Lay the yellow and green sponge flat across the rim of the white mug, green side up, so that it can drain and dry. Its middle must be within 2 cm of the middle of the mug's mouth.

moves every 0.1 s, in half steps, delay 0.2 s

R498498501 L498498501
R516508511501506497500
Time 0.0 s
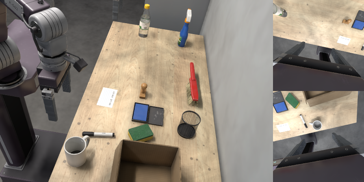C544 R458648381500600500488500401110e409574420 L493648536500600500488500401110e430576528

R544524529499516494500
R566538546496524490500
R581546555497528488500
R588550558498530485500
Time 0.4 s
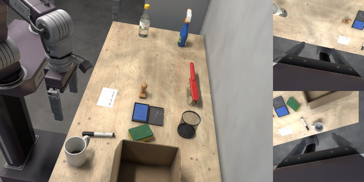C544 R464651384502600499480500402110e410574421 L493648536500600500488500401110e430576528

R590550557496532486500
R588552554496532486500
R588554554495532484500
R587556552493532485500
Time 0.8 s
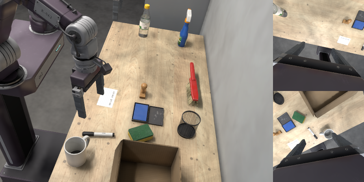C544 R483662396510599495459499409110e417576422 L493648537500600500488500401110e430576528

R587556552493532485500
R584558549492532486500
R583562547492534486500
R581568544492534486500
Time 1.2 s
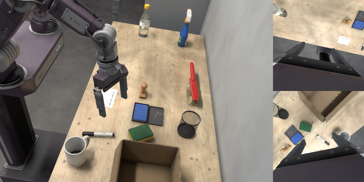C544 R501674407516598486439499421110e430581425 L493648537500600500488500401110e430576528

R578572539489536486500
R571574531488536489500
R564578524488534489500
R550576512489530490500
